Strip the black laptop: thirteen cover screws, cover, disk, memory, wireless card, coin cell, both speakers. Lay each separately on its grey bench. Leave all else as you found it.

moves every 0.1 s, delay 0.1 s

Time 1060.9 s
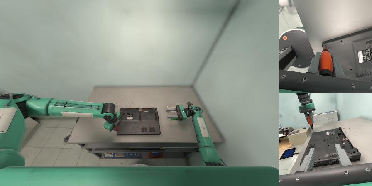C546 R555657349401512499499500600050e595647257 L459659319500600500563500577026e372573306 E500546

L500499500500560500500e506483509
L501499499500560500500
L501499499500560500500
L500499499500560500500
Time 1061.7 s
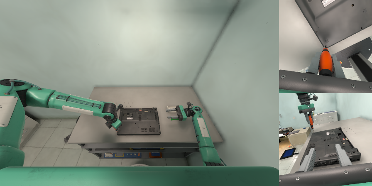C546 R555657349401512499499500600050e595647257 L460659319500600500561500421026e378560312 E500546

L500502499500534500500
L500505499500509500500
L499504499500478500500e499506499
L499504499500453500500
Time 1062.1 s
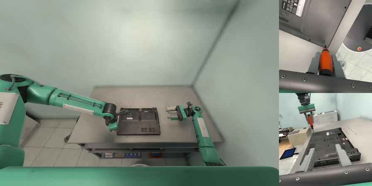C546 R555657349401512499499499600050e595647258 L460660320500600500529500404026e379559313 E500546

L499505499500441500500
L499505499500438499500
L499504499500438499500
L499504499500437500500
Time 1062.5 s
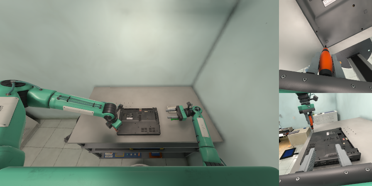C546 R555657349401512499499499600050e595647258 L460660320500600500591500458026e375567310 E500546

L500504499500438500500e496519493
L500504499500438500500e497516494
L499504499500438499500
L499505499501439499500
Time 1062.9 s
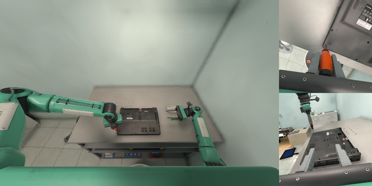C546 R555657349401512499499499600050e595647258 L460659320499600499589501545026e373573307 E500546

L500505499501439500500
L500504499500438500500e497518492
L499504499500438499500e496515491
L499504499500438499500
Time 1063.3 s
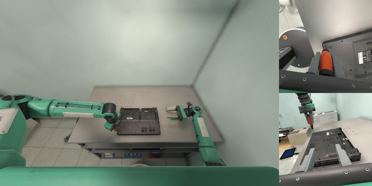C546 R555657349401512499499500600050e595647258 L460659320500600499522501598026e371579303 E500546

L500504499501438500500
L500505499501438500500
L500505500500438500500e499518491
L499504500500438499500e499515491
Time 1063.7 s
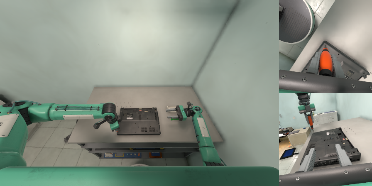C546 R555657349401512499499499600050e595647258 L460659320500600500437500578026e371586300 E500546

L499504500501438499500
L499504499501437500500
L500504499500437500500
L500505500500438500500e501517491
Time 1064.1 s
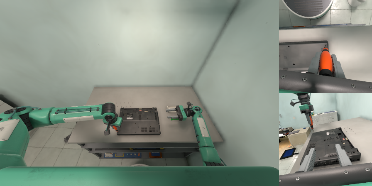C546 R555657349401512499499499600050e595647258 L460659320500600500400500499026e371593296 E500546

L499505500500438500500e501516491
L499504499501439500500e501517489
L499504499501438500500e502519488
L499504499501442500500e503518489
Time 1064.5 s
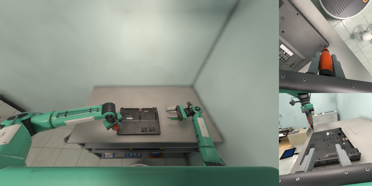C546 R555657349401512499499499600050e595647258 L460659320500600500438500422026e371599292 E500546

L499501499500462500500
L499498499500485500500
hold
L500498499
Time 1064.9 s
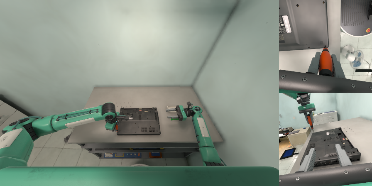C546 R555657349401512499499500600050e595647258 L460659320500600500477500403026e371602290 E500546

hold
hold
L500499499500525500500
L500499499500550500500
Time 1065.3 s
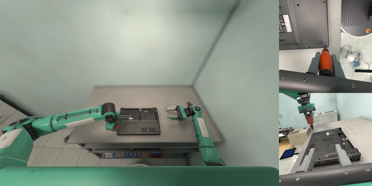C546 R555657349401512499499499600050e595647258 L460659319500600500464500407026e371601291 E500546

L500499499500559500500e497482511
L500499498500559500500
L500499499500560500500
L500499499500560500500e499484509
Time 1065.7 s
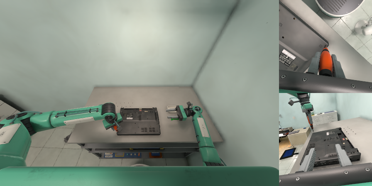C546 R555657349401512499499500600050e595647258 L460659319500600500405500469026e371594295 E500546

L499499499500560500500
L499499499500560500500
L500499499500560500500e501484510
L500499500500560500500
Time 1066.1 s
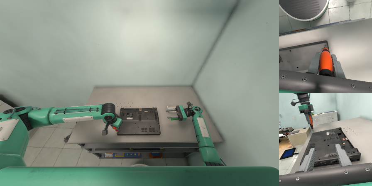C546 R555657349401512499499499600050e595647258 L460659319501600500416500555026e370587298 E500546

L500499500500560500500
L500499499500560500500
L500499499500560500500e502484509
L500499499500559500500
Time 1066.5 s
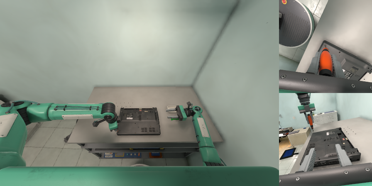C546 R555657349401512499499499600050e595647257 L460659319501600500490501600026e371581302 E500546

L500499500500560500500
L500499499500560500500e506484510
L501499499501560500500
L500499499501560500500
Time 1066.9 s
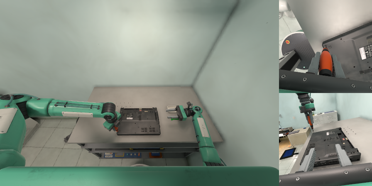C546 R555657349401512499499500600050e595647257 L460659319500600500572500570026e372574305 E500546

L500499499500560500500
L500498499500560500500e505484508
L500499499500559500500
L501499499500560500500
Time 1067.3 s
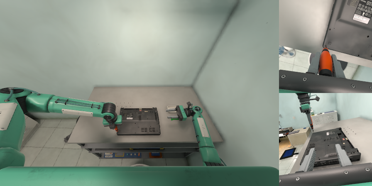C546 R555657349401512499499499600050e595647257 L460659319500600500599500488026e374568308 E500546

L500499499500561500500e508483509
L500499499500561500500
L500499499500560500500
L500499499500556500500
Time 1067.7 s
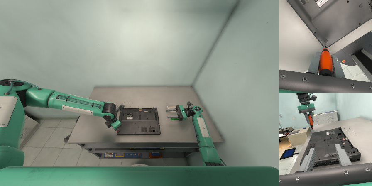C546 R555656349401512499499500600050e595647257 L460659319500600500552500415026e377561312 E500546

L500502499500535500500
L500505499500509500500
L500504499500477500500
L500504499500452500500
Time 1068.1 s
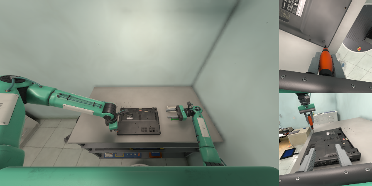C546 R555656349401512499499499600050e595647258 L460659320499600500537500407026e378561313 E500546

L499505499500442499500e493516493
L499505499500439499500
L499505499500438499500
L499504499500438500500
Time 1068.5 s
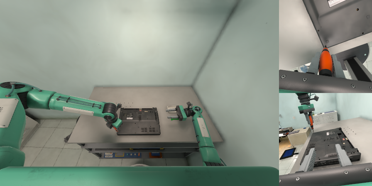C546 R555657349401512499499499600050e595647258 L460659320500600500595500468026e375567310 E500546

L500504499500438500500
L500504499500438500500
L499505499501437499500e495518491
L499505499501438499500e495517491
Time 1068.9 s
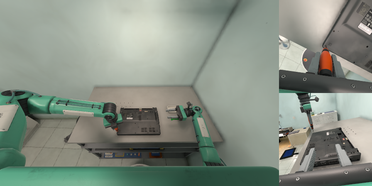C546 R555657349401512499499499600050e595647258 L460659320499600500584501555026e373574306 E500546

L500504499500439499500e497518491
L500504499500439499500e497517491
L500504499500437499500
L500504499500438499500
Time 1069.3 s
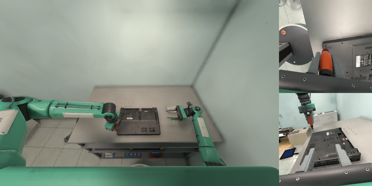C546 R555657349401512499499499600050e595647258 L460659320500600499510501599026e371580303 E500546

L500505499501438499500
L500505499501438500500
L500505499500438499500e499516491
L500505499500437499500
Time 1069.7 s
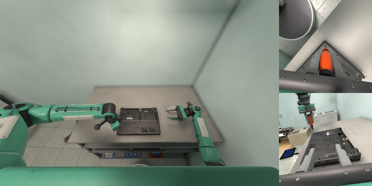C546 R555657349401512499499499600050e595647258 L460659320500600500429500570026e371587299 E500546

L500504499500438499500
L500504499501439500500
L500505499501438500500e500517490
L500505499501437499500e500515490
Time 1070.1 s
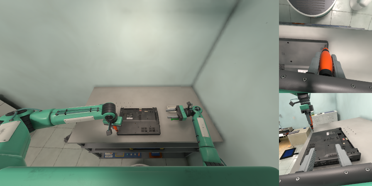C546 R555657349401512499499499600050e595647258 L460659320500600500401500488026e371594295 E500546

L499505500500438499500
L499505500500438499500
L500504500500438500500
L500504499501442500500
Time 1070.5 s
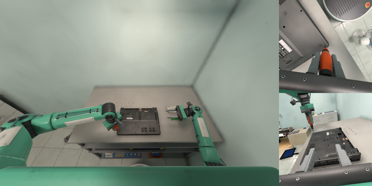C546 R555657349401512499499499600050e595647258 L460659320500600499447500415026e372601291 E500546

L499501499501462500500
L499498499e499501498
hold
L500498499500499500500
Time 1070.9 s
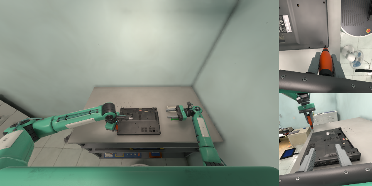C546 R555657349401512499499500600050e595647258 L460659320500600500477500403026e372603289 E500546

hold
hold
L500499499500525500500
L499499499500550500500
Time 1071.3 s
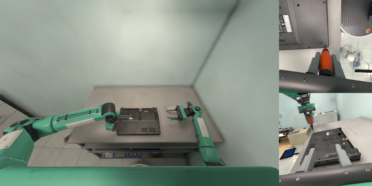C546 R555657349401512499499499600050e595647258 L460659319500600500464500407026e372602290 E500546

L499499499500559500500e497483510
L500499499500560500500
L500499499500560500500
L500499499500560500500e499483510
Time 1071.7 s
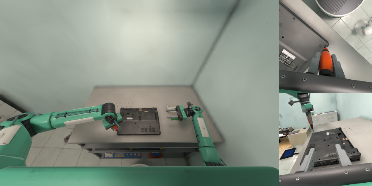C546 R555657349401512499499500600050e595647258 L460659319500600500405500469026e371596293 E500546

L500499499500560500500
L500499499500560500500
L499499499500560500500e500484509
L499499499500560500500
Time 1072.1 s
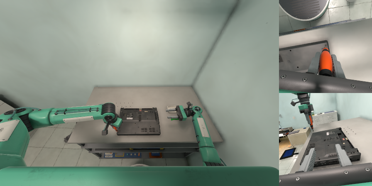C546 R555657349401512499499500600050e595647258 L460659319500600500416500555026e370589297 E500546

L500499500500560500500
L500499499500560500500e503484510
L500499499500559500500
L500499499500560500500
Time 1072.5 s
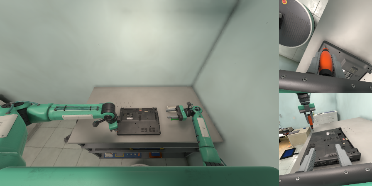C546 R555657349401512499499500600050e595647257 L460659319501600500490500599026e371582301 E500546

L500499499500560500500
L500499499500560500500e503484509
L500499499501560500500
L501499500501560500500
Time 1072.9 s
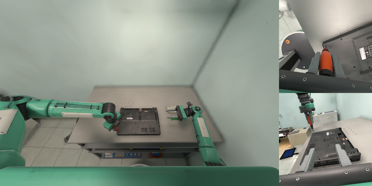C546 R555657349401512499499499600050e595647257 L459659319500600500572500570026e372576304 E500546

L501499499500560500500
L500499499500560500500e506484509
L500499499500560500500
L500498499500561500500
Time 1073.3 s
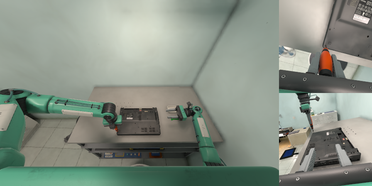C546 R555656349401512499499500600050e595647257 L460659319500600500599500488026e374569308 E500546

L500499499500560500500
L500499499500559500500e506483508
L500499499500560500500
L500499499500556500500
